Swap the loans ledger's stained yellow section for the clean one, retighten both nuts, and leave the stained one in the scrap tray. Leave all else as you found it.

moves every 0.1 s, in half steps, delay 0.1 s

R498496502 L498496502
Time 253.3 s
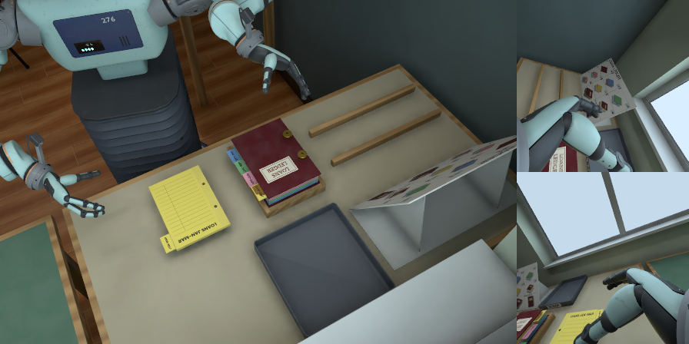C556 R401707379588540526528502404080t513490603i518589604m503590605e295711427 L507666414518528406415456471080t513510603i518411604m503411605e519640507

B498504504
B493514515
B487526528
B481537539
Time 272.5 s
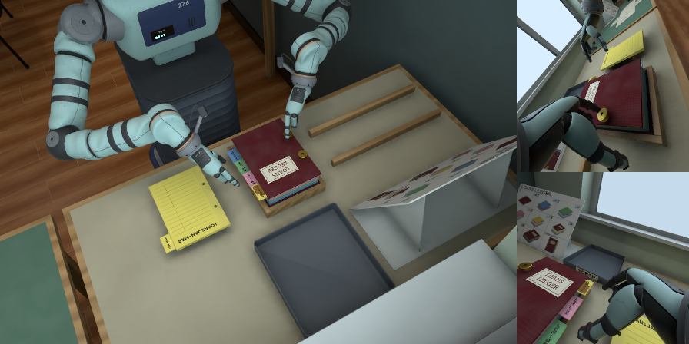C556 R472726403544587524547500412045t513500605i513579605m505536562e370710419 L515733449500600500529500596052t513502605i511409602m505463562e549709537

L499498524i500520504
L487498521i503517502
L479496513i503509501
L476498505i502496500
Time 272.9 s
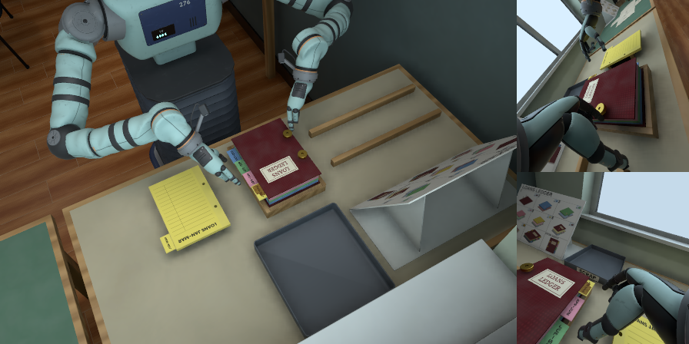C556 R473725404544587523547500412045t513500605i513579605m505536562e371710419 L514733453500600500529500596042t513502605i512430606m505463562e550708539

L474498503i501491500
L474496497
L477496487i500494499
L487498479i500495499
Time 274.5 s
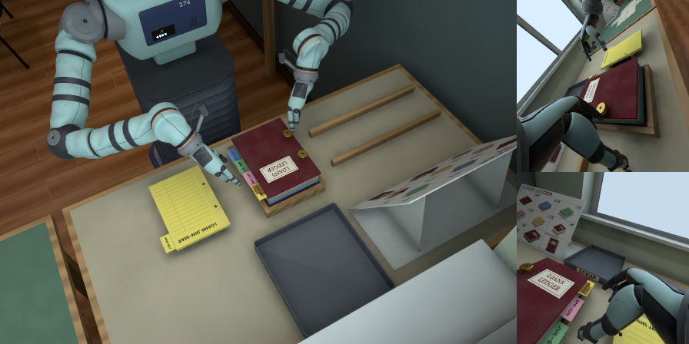C556 R473725404544587523547500412045t513500605i513579605m505536562e370710419 L514733453500600500528500596043t513502605i511428606m505463562e550708539

L472498505i501494500
L474498497i501492499
L477496485i500493499
L489496481i500495499
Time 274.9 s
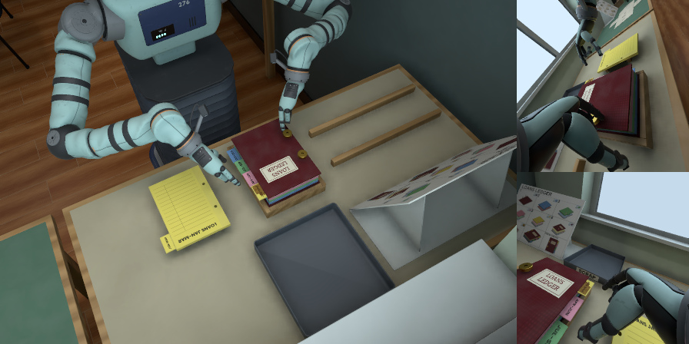C556 R473725404544587524547500412045t513500605i513579605m505536562e370710419 L508733452500600500529500596045t513502605i513423606m505463562e549709536

L505496478
L515496485i500498500
L522496497i499498500
L526496503i497499500
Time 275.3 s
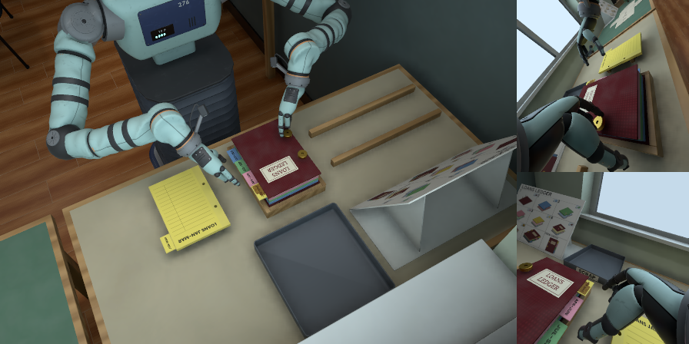C556 R472725404544587524547500412045t513500605i513579605m505536562e370710419 L510733448500600500530500596049t513502605i516417605m505463562e549709534

L528496505i497503500
L524498509i497508501
L519498517i497512502
L511498521i498515503
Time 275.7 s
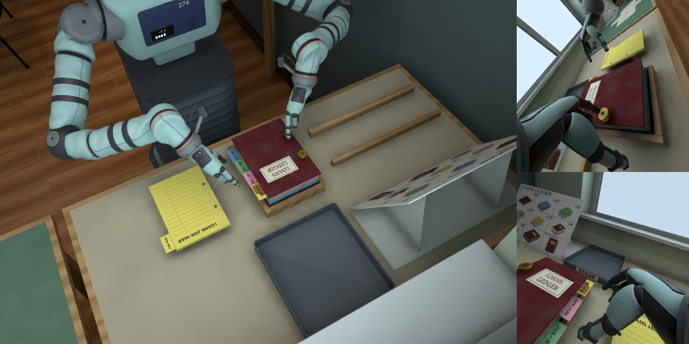C556 R473726403544587524547500412045t513500605i513579605m505536562e370710419 L515733449500600500529500596052t513502605i511411603m505463562e550708537

L499496522i500516503
L487496521i503514502
L479498515
L472500509i503505501
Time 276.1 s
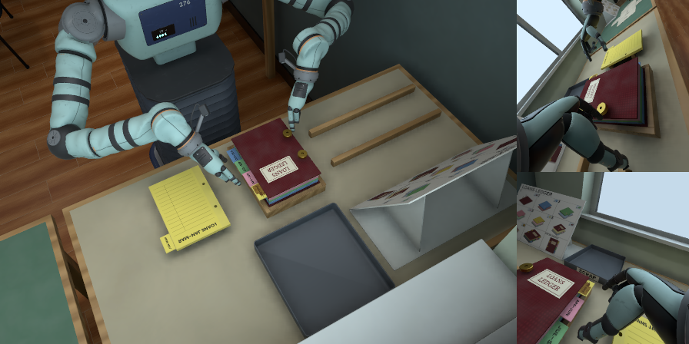C556 R473725404544587523547500412045t513500605i513579605m505536562e370710419 L514733453500600500528500596043t513502605i512427605m505463562e550707539

L472498503i501495500
L474496497i500493500
L477496487i500493500e491514472
L487496479i500494499
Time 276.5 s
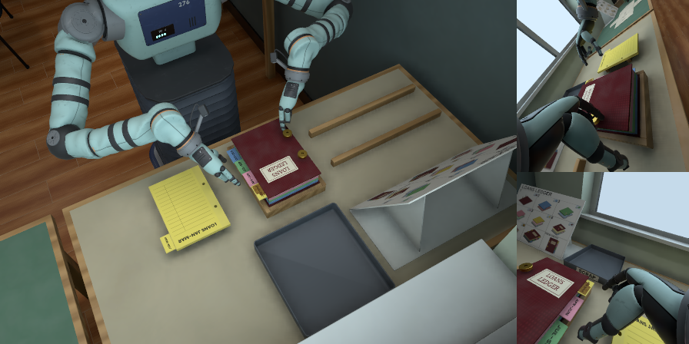C556 R473725404544587524547500412045t513500605i513579605m505536562e370710419 L508733452500600500529500596046t513502605i513423606m505463562e549709536

L505496478i500496499
L517498485
L522496497
L524496505
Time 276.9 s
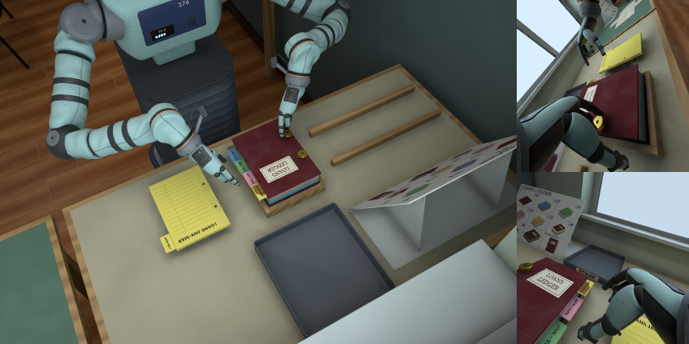C556 R472725404544587524547500412045t513500605i513579605m505536562e370710419 L510732448500600500530500596049t513502605i515416605m505463562e549709534

L526498505i497504501
L526498509i497508502
L521496515i497512502
L509498522i498515503
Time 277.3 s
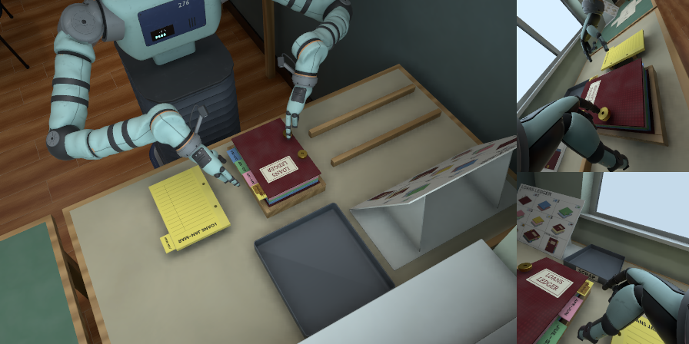C556 R473725403544587524547500412045t513500605i513579605m505536562e370710419 L515732449500600500529500596051t513502605i511411603m505463562e549708537

L499498524i500516503
L487498521i502514503
L479498513i503510502
L476496507i502501500
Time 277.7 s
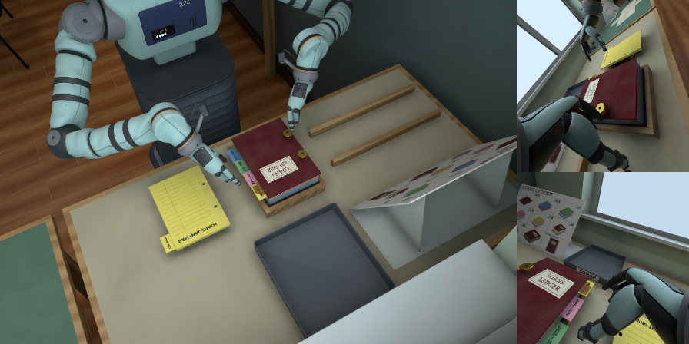C556 R473725404544587523547500412045t513500605i513579605m505536562e370710419 L514733453500600500529500596043t513502605i511428606m505463562e550708539

L474496505i501495500
L474498497i501493499
L477498487i500494499
L483496475i500493499
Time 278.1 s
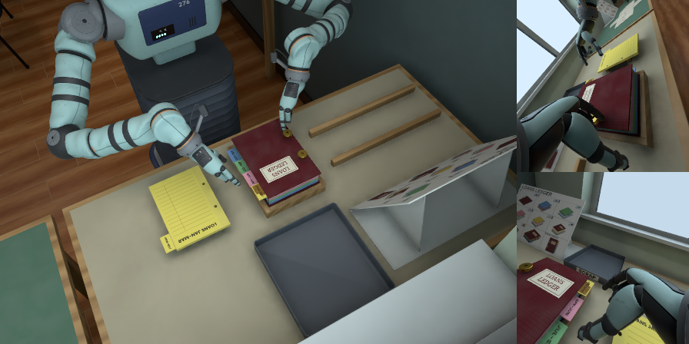C556 R473725404544587524547500412045t513500605i513579605m505536562e371710419 L509733452500600500529500596045t513502605i513424606m505463562e549708536

L492496466
L502496464
L510496467e488510471
L509496478i500501500
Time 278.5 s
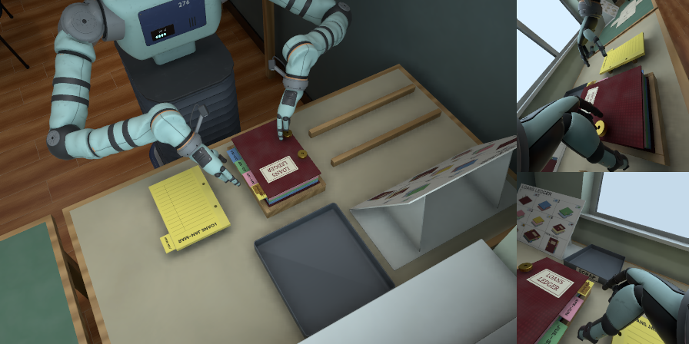C556 R473725404544587524547500412045t513500605i513579605m505536562e371710419 L509732444500600501529499596048t513502605i513419605m505463562e547710529

L503496490
hold
hold
hold
L489498521
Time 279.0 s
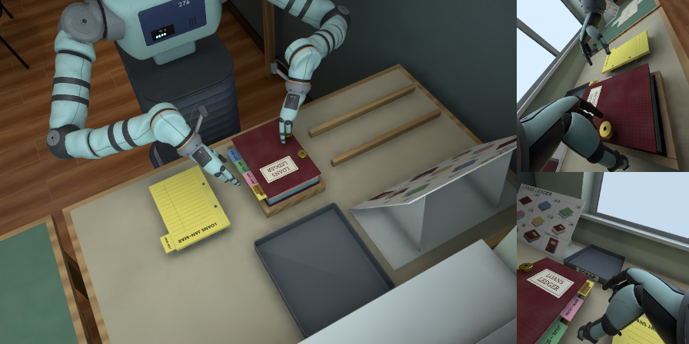C556 R473725404544587524547500412045t513500605i513579605m505536562e370710419 L510732442500600500529500596047t513502605i513420605m505463562e547710528

L484498535
L496498530
L509498520
L519498511
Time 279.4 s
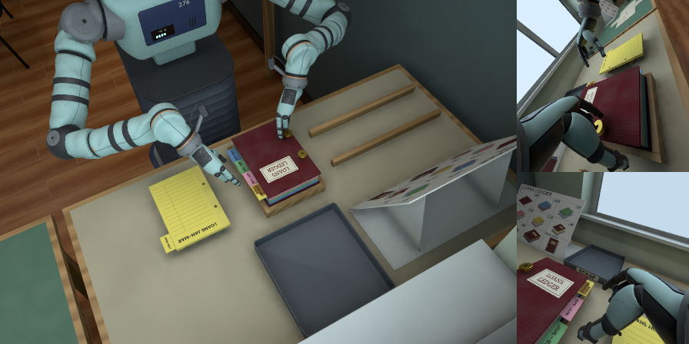C556 R473725404544587524547500412045t513500605i513579605m505536562e370710419 L509732448500600500529500596047t513502605i513420605m505463562e548709533

L522498505500498500500
L524496505
L526496505i498508501
L525498511i497512502
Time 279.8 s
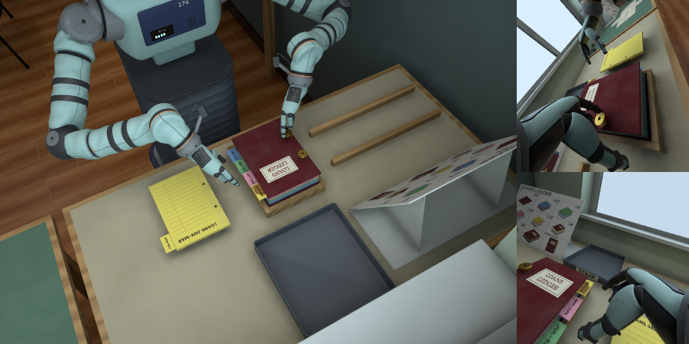C556 R472725403544586524547500412045t513500605i513579605m505536562e370710419 L512732448500600500529500596052t513502605i516411603m505463562e549708535

L517498519500500500500i497515503
L505498524i499518504
L493498522i502519504
L481498517i503514502
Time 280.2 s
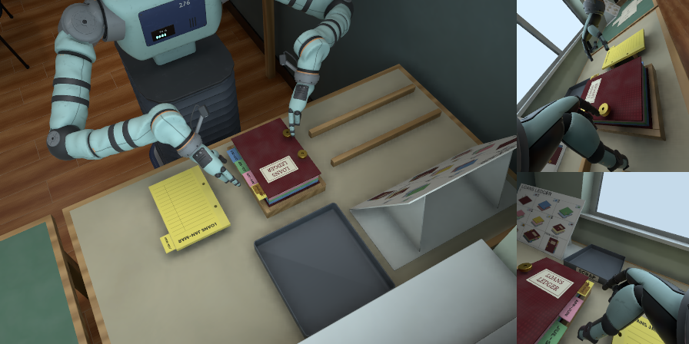C556 R473725404544587524547500412045t513500605i513579605m505536562e371710419 L516732451500600499528501596047t513501605i509419605m505463562e550707540

L475500511i504509501
L474498505i501496500
L474496501i500491499
L476496491i500491499
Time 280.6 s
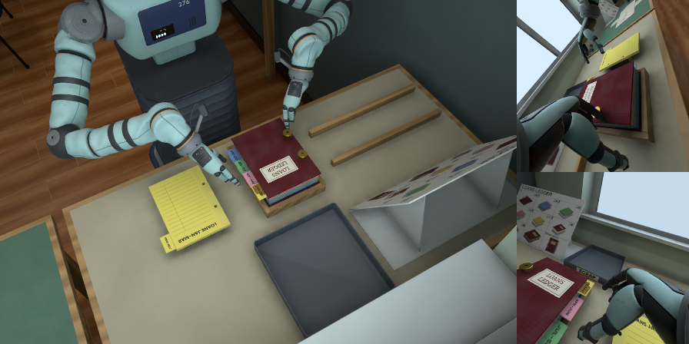C556 R473725404544587524547500412045t513500605i513579605m505536562e370710419 L511733453500600500528500596044t513502605i513427606m505463562e550708538

L479498481
L495496478
L511496481
L520496491e496506498
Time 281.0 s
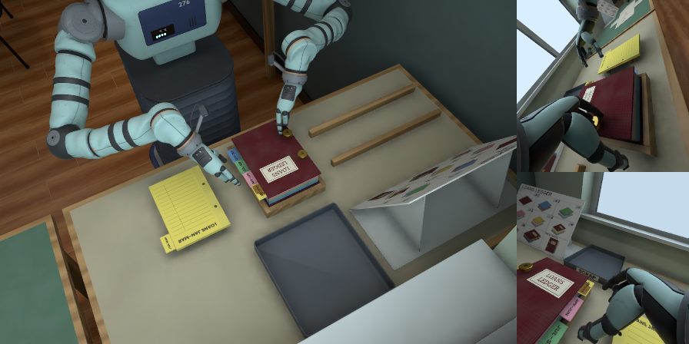C556 R473725404544587524547500412045t513500605i513579605m505536562e371710419 L508733449500600500529500596047t513502605i514421606m505463562e549708534

L524496501
L526498505
L526498505i496506501
L525496511i495510502
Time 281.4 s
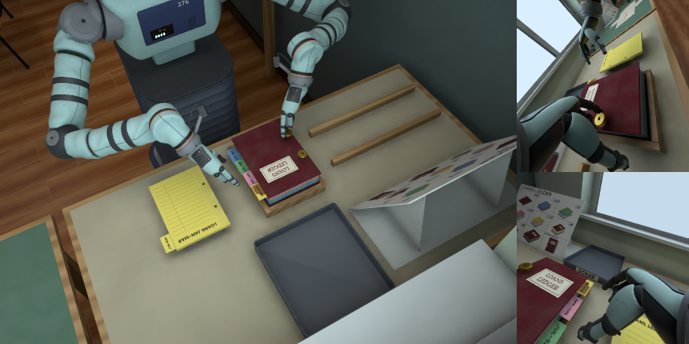C556 R472725403544587524547500412045t513500605i513579605m505536562e370709419 L512732448500600500529500596052t513502605i516411603m505463562e549708535

L517498519i496514503
L505498524i498517503
L495498524i502517503
L483498519i503514502
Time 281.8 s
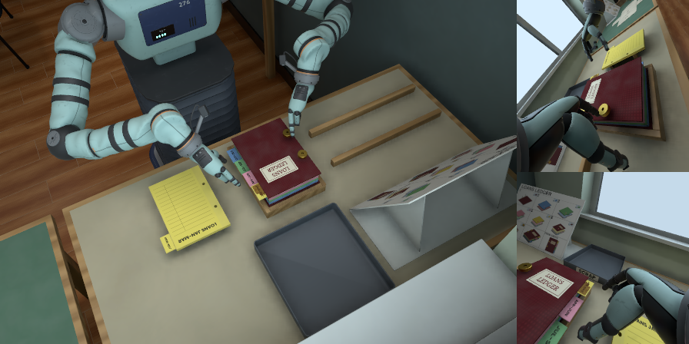C556 R473725404544587524547500412045t513500605i513579605m505536562e370709419 L516732451500600500528500596047t513501605i509419605m505463562e550707539

L473498511i503509501
L472498505i502498500
L474498501i501493500
L476496493i500492500
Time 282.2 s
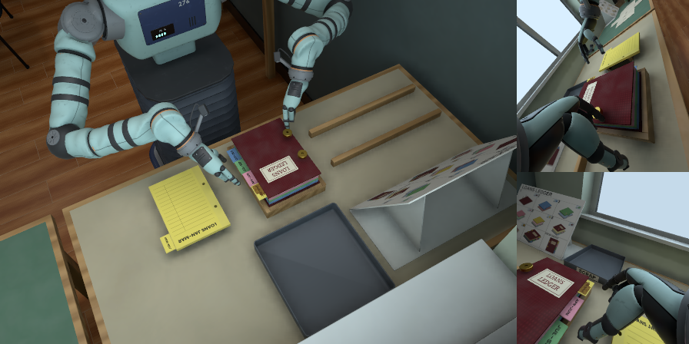C556 R473725404544587524547500412045t513500605i513579605m505536562e370709419 L511733453500600500528500596044t513502605i513427606m505463562e549708538

L481496483
L497496478i500497499
L511496481
L518496491
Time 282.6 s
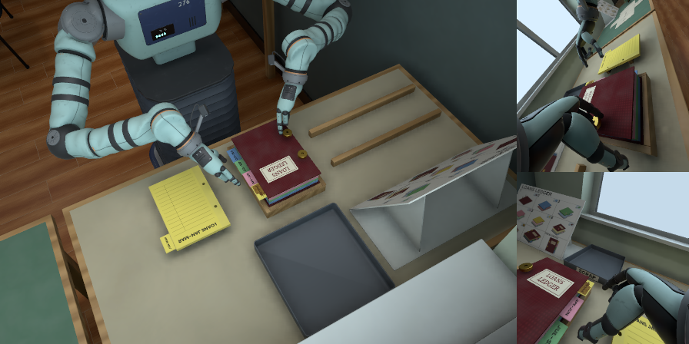C556 R473725404544587524547500412045t513500605i513579605m505536562e370709419 L508732449500600500529500596047t513502605i514421606m505463562e549709534

L524496501
L528496505
L528496505i497505501
L523498511i496510502
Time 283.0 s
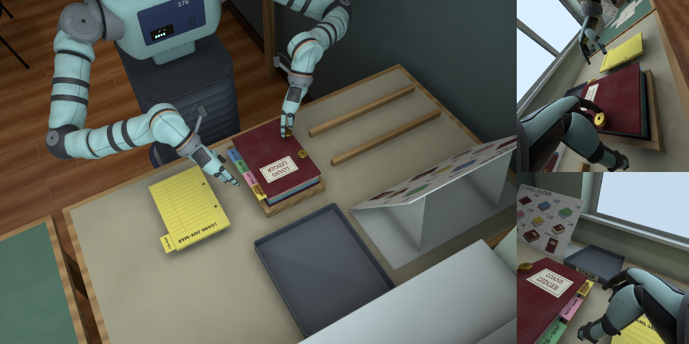C556 R472725403544587524547500412045t513500605i513579605m505536562e370709419 L512732448500600500529500596052t513502605i516411603m505463562e549708535

L517498519i496514503
L505498524i498517503e501506518
L493496524i501518504
L483498519i503514503
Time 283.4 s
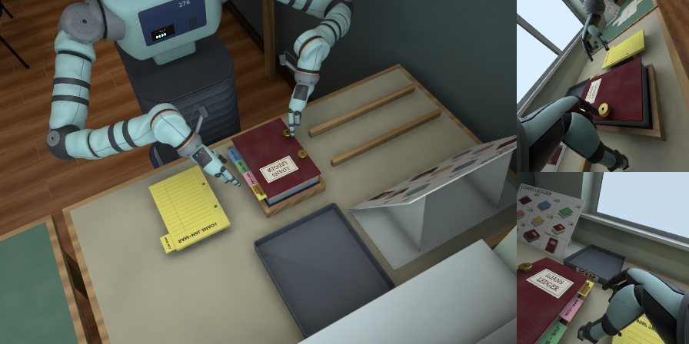C556 R473725404544587524547500412045t513500605i513579605m505536562e371710419 L516732451500600499528500596048t513501605i509418604m505463562e550707539

L475498511
L472498505i502499500
L472498501i501493499
L476496491i501492499
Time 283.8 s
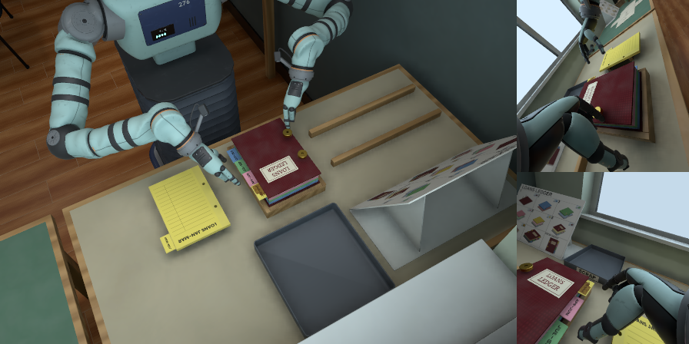C556 R472725404544587524547500412045t513500605i513579605m505536562e370710419 L511732453500600500528500596044t513502605i512427606m505463562e550708538

L481496483
L497496480
L511496481
L518496491
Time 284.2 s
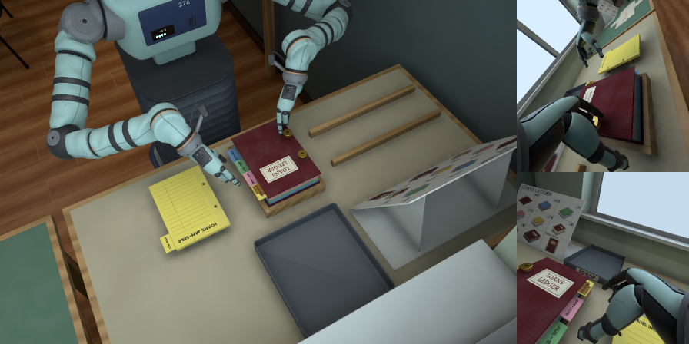C556 R473725404544587524547500412045t513500605i513579605m505536562e371710419 L509732449500600500529500596047t513502605i514420606m505463562e549709533

L522498501i498501500
L524498505
L524498507i498507501
L521498513i498511502
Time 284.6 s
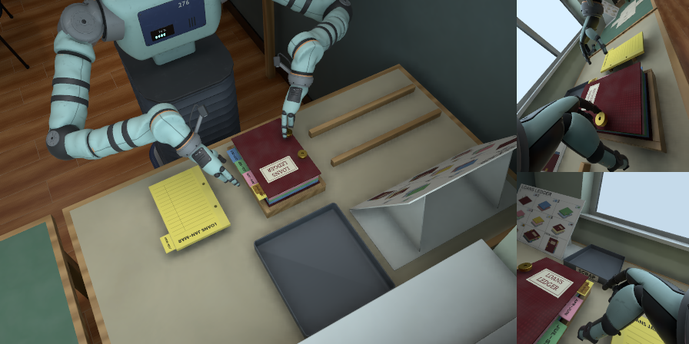C556 R472725403544587524547500412045t513500605i513579605m505536562e370710419 L513732448500600500529500596051t513502605i513412603m505463562e549708535

L513498519i500513502
L501498522i502512502
L493496520i503508501
L485498515
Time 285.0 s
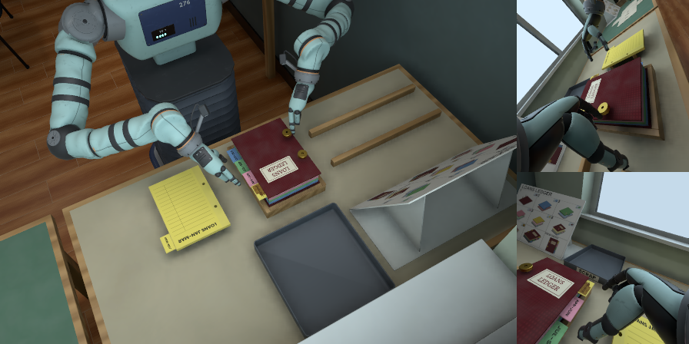C556 R473725404544587523547500412045t513500605i513579605m505536562e370710419 L515732452500600500528501596044t513502605i511425605m505463562e550707539

L478498507i502498501e496510496
L476496505i500495500
L474496503i500493500
L474498491i500493499
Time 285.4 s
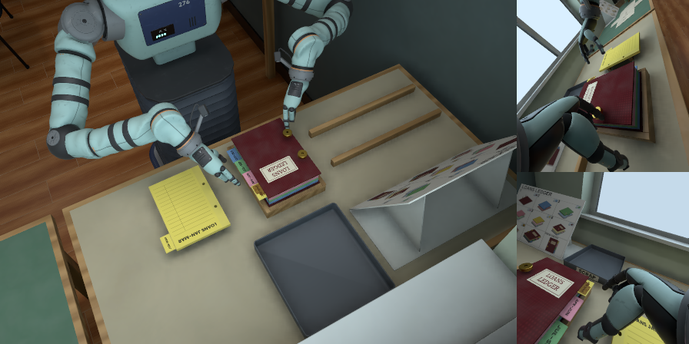C556 R473725404544587524547500412045t513500605i513579605m505536562e371710419 L511732453500600500528500596044t513502605i513425606m505463562e550708538

L479498479i500494499
L488496471
L498496466i499500500
L506496466i500501500
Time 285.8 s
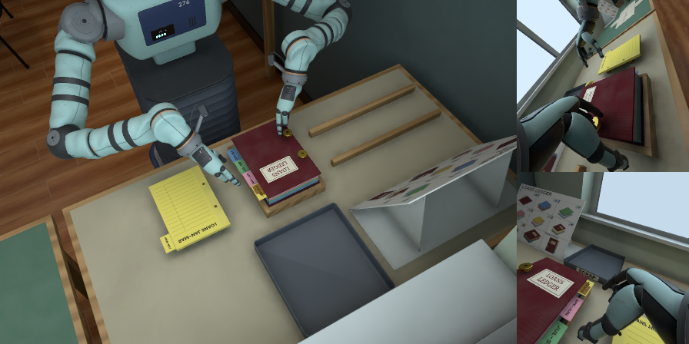C556 R473725404544587524547500412045t513500605i513579605m505536562e371710419 L508732448500600500529500596048t513502605i513419605m505463562e548709531

L508496470
L507498484i500501500
hold
hold
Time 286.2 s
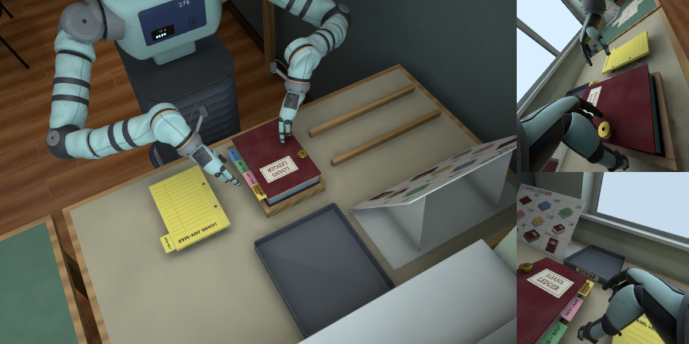C556 R473725404544587524547500412045t513500605i513579605m505536562e370710419 L509732442500600500529500596047t513502605i513420605m505463562e547709528

L498496502
L496496504
L491496518
L488496533
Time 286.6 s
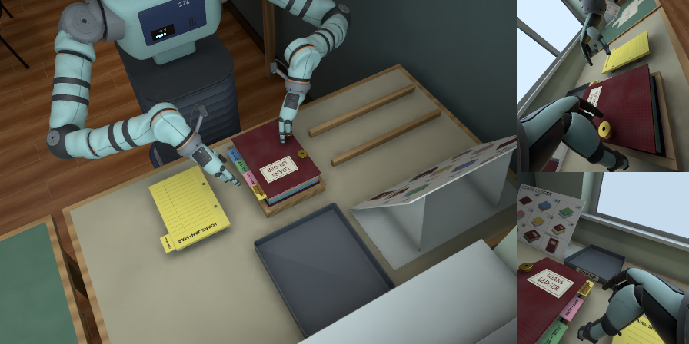C556 R473725404544587524547500412045t513500605i513579605m505536562e370710419 L509732443500600500529500596047t513502605i513420605m505463562e548709529

L498496530
L511496519e501504518
L516496509e501504514
L520498505
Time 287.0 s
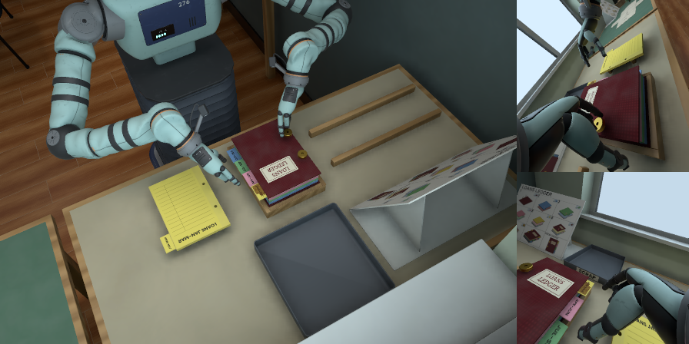C556 R473725404544587524547500412045t513500605i513579605m505536562e370710419 L509732448500600500529500596048t513502605i513418605m505463562e549709534

L524498505i499505501
L524498507i498508502
L521498513i499512502
L513498519i500514503
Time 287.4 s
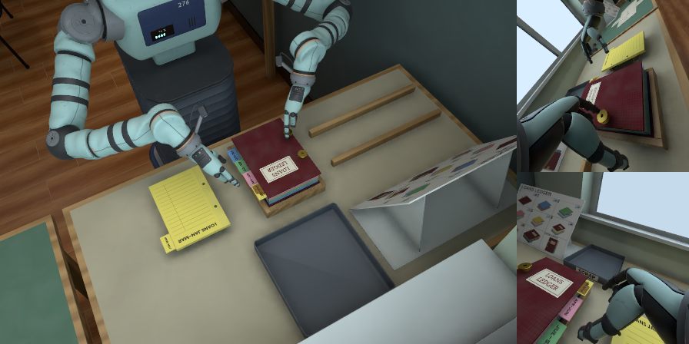C556 R473726403544587524547500412045t513500605i513579605m505536562e370710419 L514732449500600500529500596051t513502605i511412603m505463562e550708537

L501498520i502513502
L491498518i503509501
L485498513
L480498507500500500500i501497500
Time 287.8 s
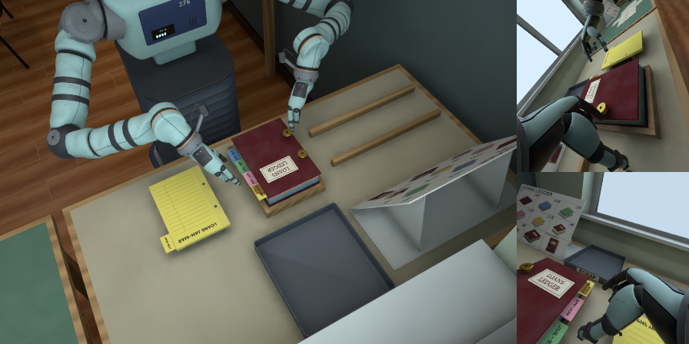C556 R473725404544587523547500412045t513500605i513579605m505536562e370710419 L514732453500600500528500596044t513502605i513427606m505463562e550707540

L476496505i500494500
L472496503i499494500
L474496491i499494499
L479498479
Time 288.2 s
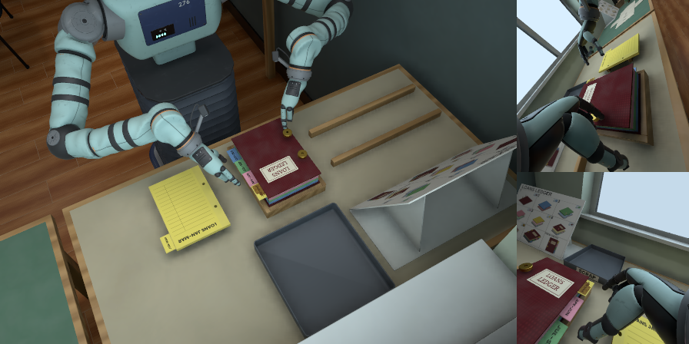C556 R473725404544587524547500412045t513500605i513579605m505536562e370710419 L509732453500600499528501596046t513502605i513422606m505463562e549708537

L488498471
L498496466
L506496466
L510496469i500501500
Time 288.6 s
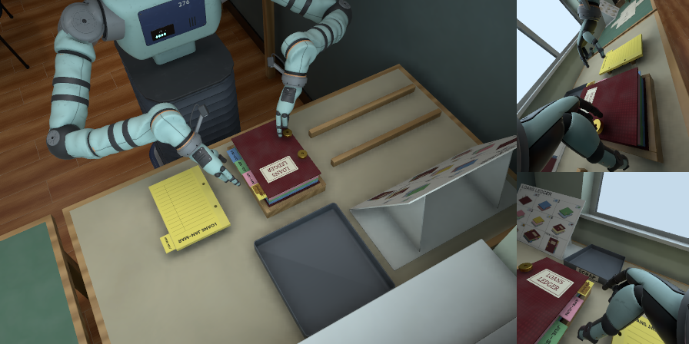C556 R473725404544587524547500412045t513500605i513579605m505536562e371710419 L508732446500600500529500596047t513502605i512420605m505463562e548709530

L507496484
hold
hold
L498498502
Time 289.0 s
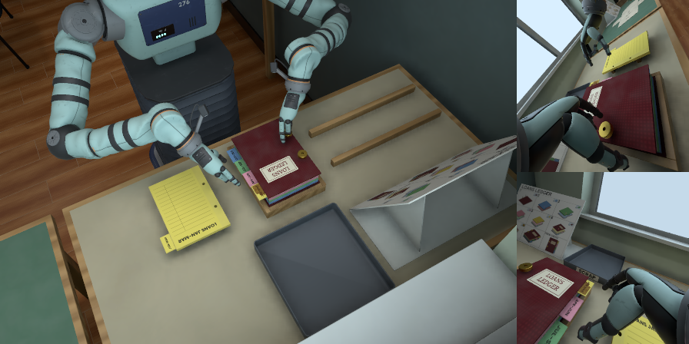C556 R473725404544587524547500412045t513500605i513579605m505536562e370710419 L509732443500600500529500596047t513502605i512421605m505463562e548709528

L496498504
L491498518e498508508
L488498533
L499498528
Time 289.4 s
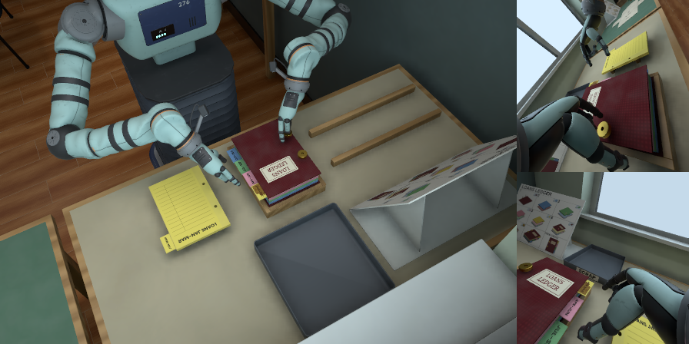C556 R473725404544587524547500412045t513500605i513579605m505536562e370710419 L508732445500600500528501596047t513502605i512421605m505463562e548710531

L513496517
L517498511
L520498507
L524498505
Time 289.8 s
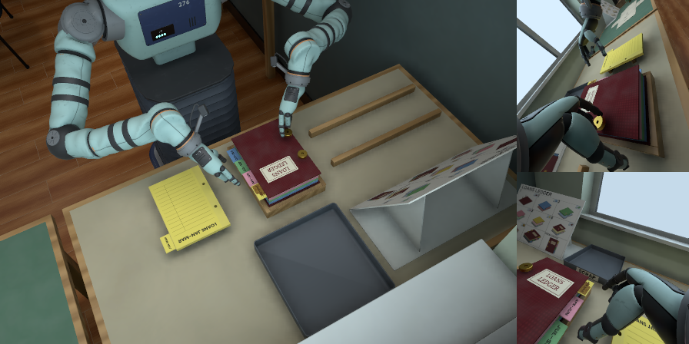C556 R472725404544587524547500412045t513500605i513579605m505536562e370710419 L510732448499600499529501596050t513502605i514415604m505463562e549708535

L524498505i498508502
L521500511i499511503
L515500517i500513503
L503498520i502514503
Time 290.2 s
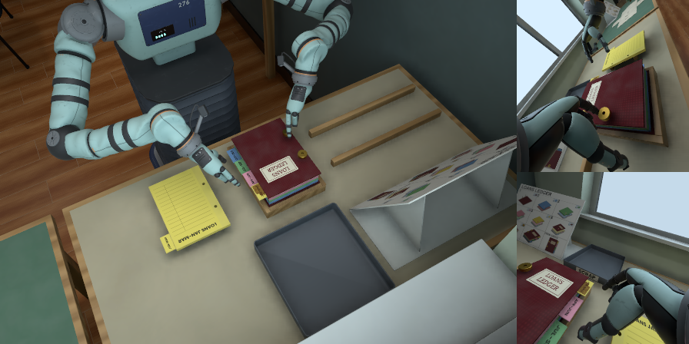C556 R473725404544587524547500412045t513500605i513579605m505536562e370710419 L515732449500600499528501596049t513502605i510415604m505463562e550707538

L491498518i503510502
L483498515
L478498509i501498500
L476496505i500494499
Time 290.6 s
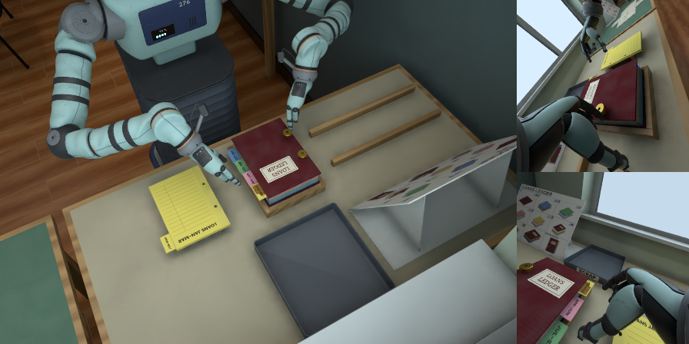C556 R473725404544587524547500412045t513500605i513579605m505536562e370710419 L513732453500600499528501596043t513502605i513427607m505463562e550707540

L474496501i500494499
L476496491i500494499
L481498483
L495496478
